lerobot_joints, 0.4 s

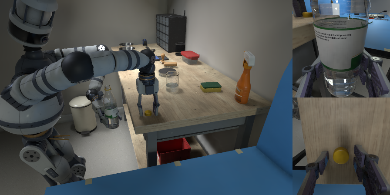R joints 133 33 56 81 118 80 -53, 470 -221 918, 0 0 -100, 100 0 0, 50. L joints 108 11 42 125 -40 56 131, 318 -128 842, 40 -89 -20, -91 -41 -1, 59. Torso joints 428. Camera 317 -929 1352, 18 87 -45, 98 -22 -3
{"right_j1.pos": 132.6, "right_j2.pos": 33.4, "right_j3.pos": 55.9, "right_j4.pos": 80.5, "right_j5.pos": 118.1, "right_j6.pos": 80.3, "right_j7.pos": -53.4, "right_grip.pos": 42, "left_j1.pos": 108.1, "left_j2.pos": 11.0, "left_j3.pos": 42.0, "left_j4.pos": 125.3, "left_j5.pos": -40.2, "left_j6.pos": 56.3, "left_j7.pos": 131.2, "left_grip.pos": 49, "t1.pos": 428.4}

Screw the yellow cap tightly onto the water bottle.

{"right_j1.pos": 132.7, "right_j2.pos": 33.7, "right_j3.pos": 55.9, "right_j4.pos": 80.8, "right_j5.pos": 117.9, "right_j6.pos": 80.1, "right_j7.pos": -53.3, "right_grip.pos": 8, "left_j1.pos": 108.4, "left_j2.pos": 10.9, "left_j3.pos": 41.9, "left_j4.pos": 125.4, "left_j5.pos": -40.1, "left_j6.pos": 56.5, "left_j7.pos": 131.3, "left_grip.pos": 41, "t1.pos": 428.2}
